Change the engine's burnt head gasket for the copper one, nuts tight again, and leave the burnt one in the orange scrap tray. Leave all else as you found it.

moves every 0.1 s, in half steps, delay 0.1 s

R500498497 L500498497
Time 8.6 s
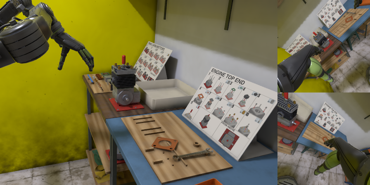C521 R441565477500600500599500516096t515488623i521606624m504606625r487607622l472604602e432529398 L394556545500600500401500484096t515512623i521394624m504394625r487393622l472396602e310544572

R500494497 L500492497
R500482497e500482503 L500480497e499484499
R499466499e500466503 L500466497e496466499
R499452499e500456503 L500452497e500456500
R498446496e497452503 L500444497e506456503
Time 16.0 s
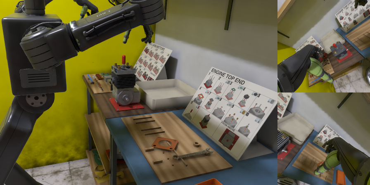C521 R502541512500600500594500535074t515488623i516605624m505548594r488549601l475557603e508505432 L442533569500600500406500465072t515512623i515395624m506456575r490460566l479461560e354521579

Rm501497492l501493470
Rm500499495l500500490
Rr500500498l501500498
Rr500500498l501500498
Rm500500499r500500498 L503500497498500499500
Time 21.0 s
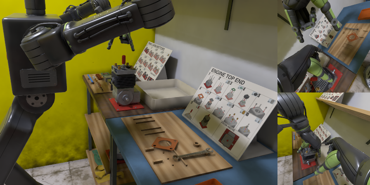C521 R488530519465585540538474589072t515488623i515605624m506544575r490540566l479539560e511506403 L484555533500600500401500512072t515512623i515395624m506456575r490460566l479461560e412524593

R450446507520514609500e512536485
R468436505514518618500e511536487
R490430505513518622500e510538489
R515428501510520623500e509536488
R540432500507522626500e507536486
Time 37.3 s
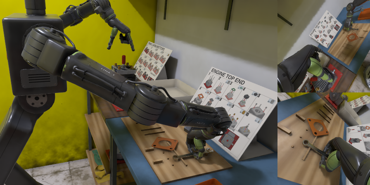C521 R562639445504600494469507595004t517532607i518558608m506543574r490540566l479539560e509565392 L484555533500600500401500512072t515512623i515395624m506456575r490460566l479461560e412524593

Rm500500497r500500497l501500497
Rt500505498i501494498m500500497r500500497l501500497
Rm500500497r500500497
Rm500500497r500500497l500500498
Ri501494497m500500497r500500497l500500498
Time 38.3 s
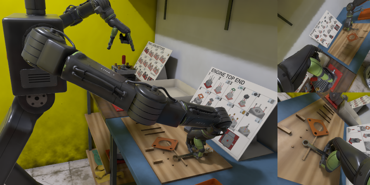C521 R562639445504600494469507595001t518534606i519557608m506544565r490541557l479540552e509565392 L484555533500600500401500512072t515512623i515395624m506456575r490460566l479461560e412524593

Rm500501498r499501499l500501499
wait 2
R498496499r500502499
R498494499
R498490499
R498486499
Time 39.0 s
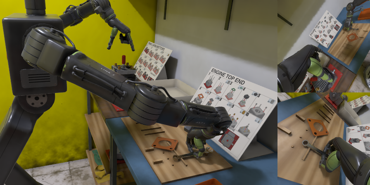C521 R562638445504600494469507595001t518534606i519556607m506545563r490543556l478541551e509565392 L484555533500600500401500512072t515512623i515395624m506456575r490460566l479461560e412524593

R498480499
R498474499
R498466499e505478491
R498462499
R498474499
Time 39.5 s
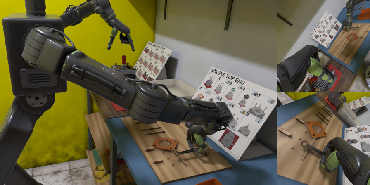C521 R562632445504600494469507595001t518534607i519556607m506545563r490543556l478541551e509561389 L484555533500600500401500512072t515512623i515395624m506456575r490460566l479461560e412524593

hold
hold
hold
Rt500505498i500497500
Ri500497500
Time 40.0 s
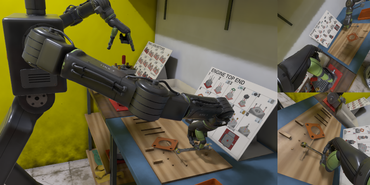C521 R562630445504600494469507595000t518538604i520552605m506545563r490543556l478541551e509560388 L484555533500600500401500512072t515512623i515395624m506456575r490460566l479461560e412524593

Rt500503500
Rt500502502i500500502m500499512r500497510l501498509
Ri500500502
Rt500503501
Rt500501500l500500502
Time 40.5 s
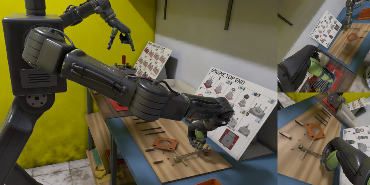C521 R562630445504600494469507595000t518540606i519552608m506543573r490540565l479539559e509560388 L484555533500600500401500512072t515512623i515395624m506456575r490460566l479461560e412524593

Rt500502499i500497498m500500498r500500499l500500499
Rm500500497r500500497l500500497
Rm500500497
Rm500500497r500500497l501500497
Rm500500497r500501498l501501498
Rl500501498
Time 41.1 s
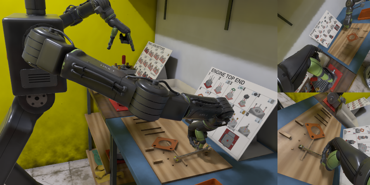C521 R562630445504600494469507595000t518540606i519551608m507544570r490540562l479539556e509560388 L484555533500600500401500512072t515512623i515395624m506456575r490460566l479461560e412524593

Rr500501499
Rm500500499
hold
hold
hold
hold
hold
Rt500501499
hold
hold
hold
hold
hold
hold
hold
hold
hold
hold
hold
hold
hold
Ri500499499
hold
hold
hold
hold
hold
hold
hold
hold
hold
hold
hold
hold
hold
hold
hold
hold
Ri500498499
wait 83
Rt500501500i500499501
Rt501495507i498509511m500500501
Rt497477517i495530518m500500502r500500501l501500501
Rt499460518i495545515m500499503r500499503l500500502
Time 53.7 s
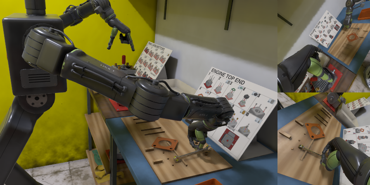C521 R562630445504600494469507595006t517533614i517563620m507544569r490541561l478540555e509560388 L484555533500600500401500512072t515512623i515395624m506456575r490460566l479461560e412524593

Rt499460510i499539505m499500505r500498503
Rt500473501r500499503l500500502
Rt499486497i501511497r500500502l500500502
Rt499493498m500500501
Rr500500502
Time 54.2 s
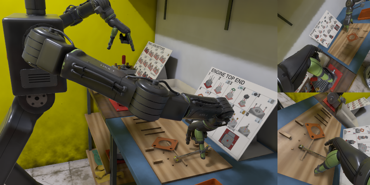C521 R562630445504600494469507595069t515490624i515604624m506543574r490540565l478540558e509560388 L484555533500600500401500512072t515512623i515395624m506456575r490460566l479461560e412524593

R498498499t500504501i500495502r500500501l501499501
R499502497501496503500t500515501i500482502l501499501
R498508495505490504500t500515501
R497510497507488505500t500511500
R498510495507488505500t500510499i500492499
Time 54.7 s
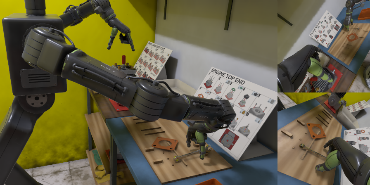C521 R562632444502600498464503593047t515504625i515587626m506543574r490540566l479539559e510562392 L484555533500600500401500512072t515512623i515395624m506456575r490460566l479461560e412524593

R497506497505492504500t500512500i500490500
Rt500512500i500489500
Rt500511500i500488500
Rt500509500i500488500
Rt500509500i500487500
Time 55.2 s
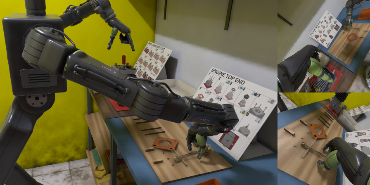C521 R562633444500600500460500592022t515520624i515571626m506543574r490540566l479539559e510563394 L484555533500600500401500512072t515512623i515395624m506456575r490460566l479461560e412524593

Rt500509500i500494500
Rt500504500
Rt501511497i502486496m500500499r500501499l500500499
Rt500504500i500497500m500501500r500501500l500500501
Rt501513497i502487496m500500499r500500499l500500499
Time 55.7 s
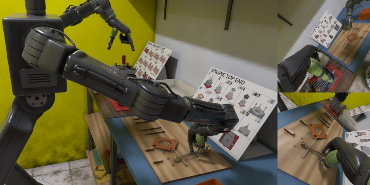C521 R562633444500600500460500592003t516532623i516557624m506543574r490540565l479539559e510563394 L484555533500600500401500512072t515512623i515395624m506456575r490460566l479461560e412524593

Rt502526489i504477488m500500497r500500497l500500498
Rt499498501i499505501m500500501r500500501l500499500
Rt499494502i498507503r500500501l500500501
Rt500499501i499501501m500500501r500500501l500500501
Rt501509497i501490497m500500497r500500497l501500498
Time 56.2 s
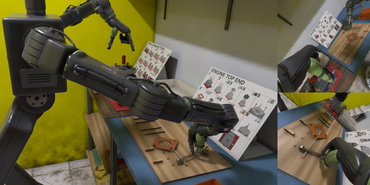C521 R562633444500600500460500592002t515534624i516558625m506544574r490540566l479539559e510563394 L484555533500600500401500512072t515512623i515395624m506456575r490460566l479461560e412524593

Rt500500501i500501501m500500499r500500499l501500500
Rt499499502i499503502m500500501r500500501l500500501
Rt500500501i500501500l500500501
Rt501508498i501493498m500500498r500500499l500501499
Rt500502500i500500501m500500499r500500499l500500499
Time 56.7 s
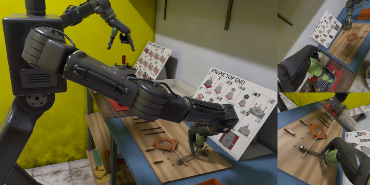C521 R562633444500600500460500592000t515538624i516555624m506544573r490540565l479539559e510563394 L484555533500600500401500512072t515512623i515395624m506456575r490460566l479461560e412524593

Ri500503501m500500501r500500501l500500501
Rt500504499i500498499m500500501r500500501l500500501
Rt501512496i502489496m500500497r500501498l500501498
Rt501515495i502486495m500500497r500500497l501500497
R498496499m500500497l501500497
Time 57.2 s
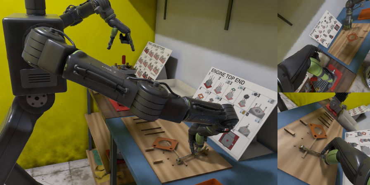C521 R562633444500600500460500592000t515540624i517554625m506544571r490541563l479540557e510563394 L484555533500600500401500512072t515512623i515395624m506456575r490460566l479461560e412524593

R496494499m500500497r499500497l501501498
R498490499m500500497l500500498
R498486499t502510496i502490496m500500497r500500497l500500498
R498482499t501503499i500498499m500500497r500501497l500500498
R498478499t501504499i500497499r500501498
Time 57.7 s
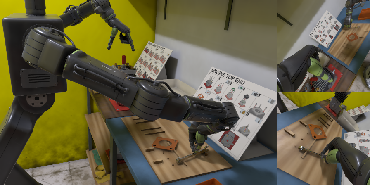C521 R562630444500600500460500592000t514543623i517552624m506544567r490541559l479540554e510562393 L484555533500600500401500512072t515512623i515395624m506456575r490460566l479461560e412524593

R498470499t502506498i501495498l500501499
R498464499t501498501i500503501m500500502r500500502l500500502
R498472499t501501501i500499501m500500509r500499508l500499507
Rr500499507
R496496499i500496500
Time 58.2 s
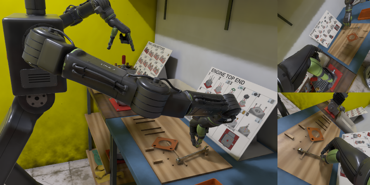C521 R562624444500600500460500592000t514541625i516554626m506543573r490540565l478539559e510559390 L484555533500600500401500512072t515512623i515395624m506456575r490460566l479461560e412524593

Rt501506498i501494498m500500501l501500500
Rm500500497r500500497l501500498
Rl501500497
Rm500500497r500500497
Rm500500497r500501498l500500498
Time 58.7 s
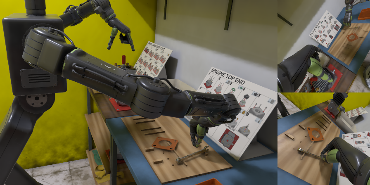C521 R562624444500600500460500592000t514542624i517553626m506544571r490540563l479539557e510559390 L484555533500600500401500512072t515512623i515395624m506456575r490460566l479461560e412524593

Rm500500497r500501498l500501498
hold
hold
Ri501496499
hold
Rt501504498
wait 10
Ri501497499
Rt501504499
Ri500497499
hold
hold
hold
